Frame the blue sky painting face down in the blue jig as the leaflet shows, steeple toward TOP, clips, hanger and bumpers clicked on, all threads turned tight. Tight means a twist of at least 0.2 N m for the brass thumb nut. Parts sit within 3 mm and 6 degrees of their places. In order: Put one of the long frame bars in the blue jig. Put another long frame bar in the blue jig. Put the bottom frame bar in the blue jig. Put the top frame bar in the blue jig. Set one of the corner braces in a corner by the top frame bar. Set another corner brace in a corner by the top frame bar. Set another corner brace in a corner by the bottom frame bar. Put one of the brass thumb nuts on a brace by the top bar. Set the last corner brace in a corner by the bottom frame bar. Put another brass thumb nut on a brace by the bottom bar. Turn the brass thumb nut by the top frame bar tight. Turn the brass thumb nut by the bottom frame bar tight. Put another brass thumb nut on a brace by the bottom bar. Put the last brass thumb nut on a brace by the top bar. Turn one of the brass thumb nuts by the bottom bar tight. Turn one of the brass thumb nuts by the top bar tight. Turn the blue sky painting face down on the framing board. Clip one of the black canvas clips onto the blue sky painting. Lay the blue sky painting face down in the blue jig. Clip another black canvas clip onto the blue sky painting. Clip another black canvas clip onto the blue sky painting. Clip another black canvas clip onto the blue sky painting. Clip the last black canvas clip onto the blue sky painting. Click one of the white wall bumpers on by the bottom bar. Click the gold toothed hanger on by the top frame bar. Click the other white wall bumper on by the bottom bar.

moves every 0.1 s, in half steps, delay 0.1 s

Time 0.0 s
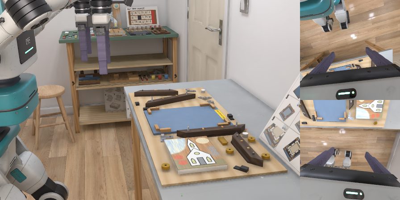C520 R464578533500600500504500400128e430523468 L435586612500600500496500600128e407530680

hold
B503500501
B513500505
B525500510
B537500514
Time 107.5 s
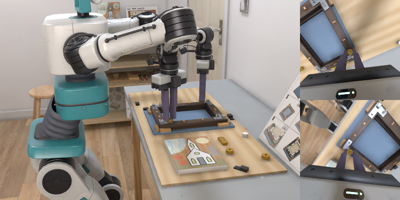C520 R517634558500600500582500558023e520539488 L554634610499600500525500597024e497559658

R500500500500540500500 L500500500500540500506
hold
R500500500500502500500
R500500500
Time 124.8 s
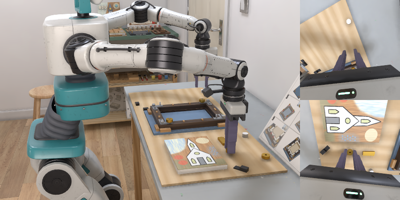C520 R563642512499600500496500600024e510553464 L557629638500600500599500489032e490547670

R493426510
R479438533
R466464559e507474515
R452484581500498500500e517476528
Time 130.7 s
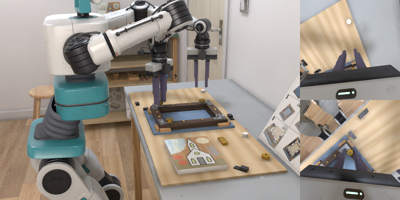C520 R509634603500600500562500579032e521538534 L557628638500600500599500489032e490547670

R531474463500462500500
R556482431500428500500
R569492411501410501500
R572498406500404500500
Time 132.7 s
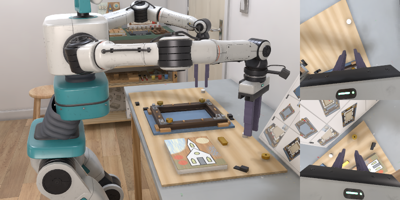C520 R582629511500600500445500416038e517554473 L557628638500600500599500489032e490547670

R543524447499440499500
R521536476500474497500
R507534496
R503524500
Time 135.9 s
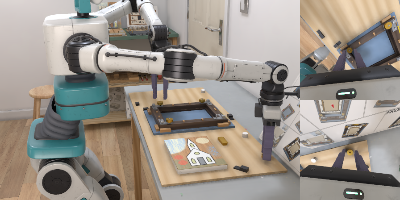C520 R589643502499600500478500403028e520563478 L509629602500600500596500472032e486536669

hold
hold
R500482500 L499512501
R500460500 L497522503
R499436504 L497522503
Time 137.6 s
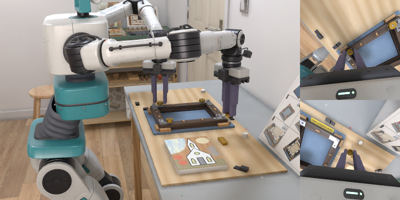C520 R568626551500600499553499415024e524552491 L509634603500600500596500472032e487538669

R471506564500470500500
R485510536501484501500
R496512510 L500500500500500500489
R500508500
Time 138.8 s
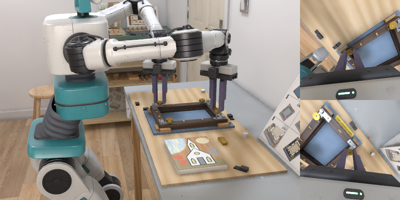C520 R562629566500600500576500435024e527554500 L509634603500600500596500472025e487538669

R500512500
R499512499
R499512499
R500514500
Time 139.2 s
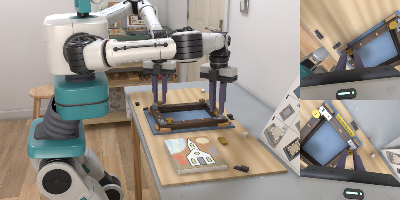C520 R562631566500600500578500437024e527555500 L509634603500600500596500472025e487538669

R500512500
R500508500
hold
hold
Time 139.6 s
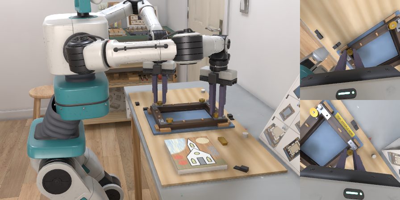C520 R562634566500600500578500437024e527556500 L509634603500600500596500472025e487538669

hold
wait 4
R501500499499528499500e502494507 L500500500500526500500
R501500499499558499500 L500500500500554500500
R500500500500582500500 L500500500500578500500
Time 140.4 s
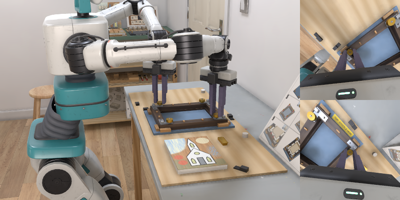C520 R562634566500600500568500426024e527556500 L509634603500600500591500460025e487538669

R500500500500598500500 L500500500500594500500
R500500500500606500500e499490504 L500500500500602500500e501508504
R500500500500608500500 L500500500500602500500
R500500500500608500500 L500500500500602500500
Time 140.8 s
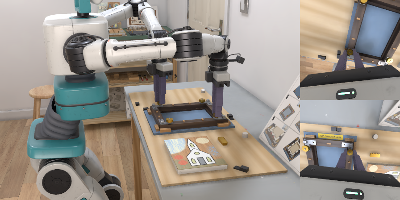C520 R562634565500600500500500400024e527554500 L509634603500600500543500410025e488541670

R500500500500608500500 L500500500500604500500
R501500501500608500500e500490506 L500500500500604500500
R501500501500606500500 L500500500500602500500
R501500501500608500500 L500500500500602500500e500506503
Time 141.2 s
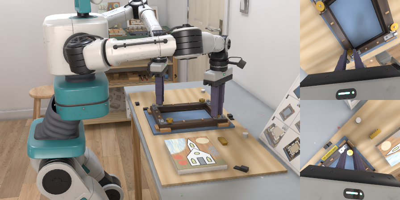C520 R562634565499600500428499431024e527553501 L509634603500600501468501405025e488544671

R501500501500608500500 L500500500500604500500
R501500501501608499500 L500500500500604500500
R501500501501608499500 L500500500499602501500
R501500501500608500500e499486504 L500500500500602500500e500506503
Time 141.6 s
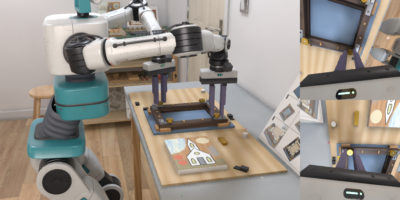C520 R561634565500600500400500505024e527551501 L509634603500600500410500455025e488546672

R503500503500608500500 L500500500500604500500
R503500503501608499500 L500498500500604500500
R503500503501608499500 L500498500500602500500
R503500503501608499500 L500500500500602500500e500504500
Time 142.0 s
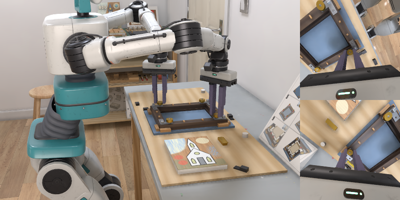C520 R561634565500600500436500576024e526549501 L509634603500600500405500531025e488548673

R503500503501608499500e497484506 L499500499500604500500
R504500501500608500500 L500500500500604500500
R504500501499608499500 L500500500501602501500
R503500500500608497500 L500500500501602501500
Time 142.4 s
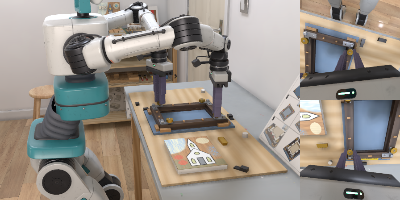C520 R561634565499600500512500599024e526546502 L509634603500600500454500589025e488549673

R503500500500608497500 L500500500500602500500e500502500
R503500500500608500500 L500498500500602500500
R503500500500608500500 L500498500500604500500
R503500500499608499500e496480513 L500500500500604500500
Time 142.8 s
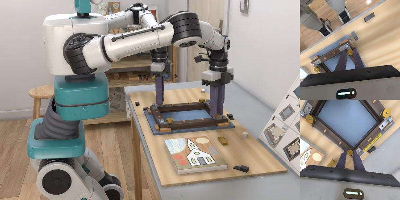C520 R561634566500600500580500560024e525544504 L509634603500600500529500596025e488550674

R503500500499604499500 L500500500500600500500
R501500499499590499500 L500500500500586500500
R501500499500570500500 L500500500500566500500
R501500499500538500500 L499498501501536499500
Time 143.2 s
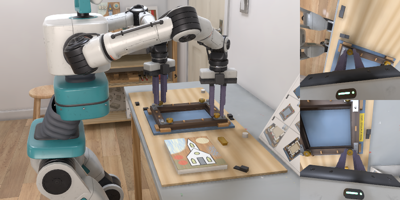C520 R562634566500600500600500492024e525540506 L509634603500600500583501555025e488553674

R501500499500512500510 L500498503500512500510
R501500499499502499506 L500500503500502500506
L500500500
hold
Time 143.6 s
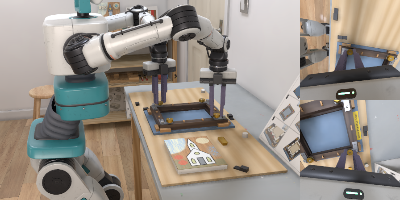C520 R562634566500600500598500481024e525540506 L509634603500600500589500546025e488553674

R501500499500500500500
hold
R499500501500496500500 L500500500500496500500
R499498501500474500500 L500500500500476500500e500490497
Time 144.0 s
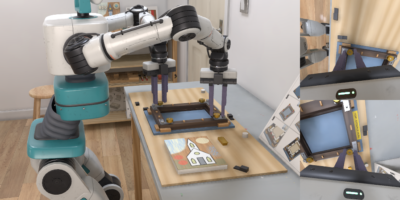C520 R562634565500600500598500481030e525540506 L509634603500600500589500546031e488553674

R499498501500448500500 L500500500500450500500
R499498499500424500500 L500500500500426500500
R500500500500408500500 L500500500500410500500
R500500500500400500500 L500500500500402500500
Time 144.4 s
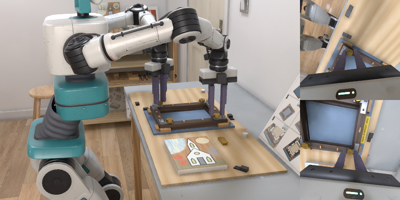C520 R562633565500600500597500525030e525541505 L509634603500600500561500579031e488551674

R500500500500400500500 L500500500500402500500e501494496
R500502500500400500500 L500500500500402500500
R500500500500398500500 L500500500499404501500
R500500500500398500500e501508496 L500500500499418501500e499492499
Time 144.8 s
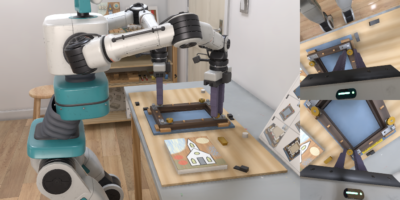C520 R562634565500600500553500585030e526544503 L509634603500600500492500600031e488550674

R500500500500400500500 L501500501500436500500
R500500500500400500500 L500500500500464500500
R500500500500400500500 L499500499500488500500
R500500500500400500500 L500500500
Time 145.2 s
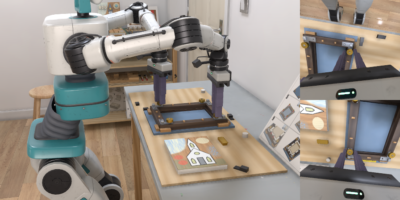C520 R562634565500600500479500598030e526547502 L509634603500600500454500589031e488549673

R500500500500402500500 L500500500
R500500500500416500500
R500500500500436500491 L500500500500500500491
R500500500500464500500e500500500
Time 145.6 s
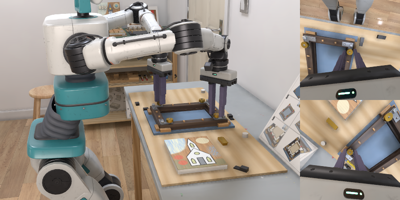C520 R562634565500600500423500564030e526549501 L509634603500600500454500589031e488549673

hold
R501500501500498500500
R501500501
L500500500500500500496
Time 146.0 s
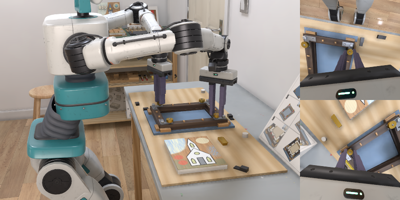C520 R562634565500600500417500555024e526549501 L509634603500600500454500589024e488549673

R501500501500500500496
hold
hold
R501500501503526500500 L500500500500526500500
R501500501503554500500 L500500500500554500500
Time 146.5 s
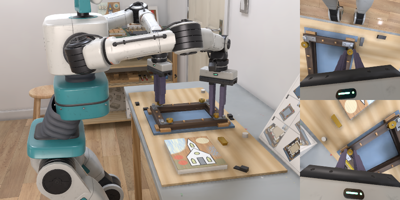C520 R562634565500600500418500557024e526549501 L509634603500600500456500590024e488549673

R501500501500578500500 L500500500500578500500
R501500501500594500500e497484506 L499500501500592500500
R500500500500600500500 L499500501500600500500
R499500499500602500500 L499500501500600500500e500502500
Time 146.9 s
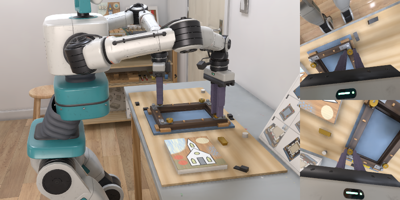C520 R562634566500600501466499594024e526548502 L509634603500600500516500599024e488551674

R497500500500602500500 L499500501501600501500
R499500499500600500500 L499500501501598501500
R500500500500600500500 L499500501500584500500
R500500500499602501500 L500500500500566500500
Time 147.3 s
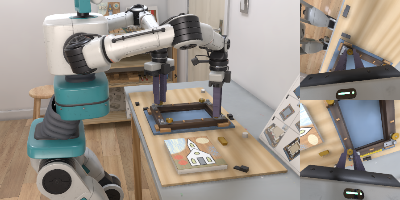C520 R562634565501600501541499591023e526545502 L509634603500600500578500563024e488552674

R500500500499602501500 L500500500500538500500
R501500501500602500500
R501500501500602500500e496480513
R501500501500600500500
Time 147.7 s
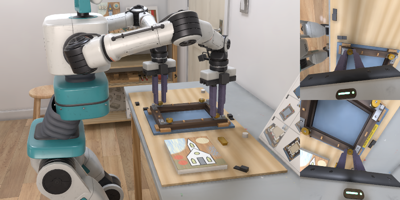C520 R562634565500600500593500537023e525543504 L509634603500600500590500543024e488553674

R501500501499584499500
R501498501499564499506 L500500500500500500510
R501498501501536499500 L499500501500500500506
R503500503501514499500
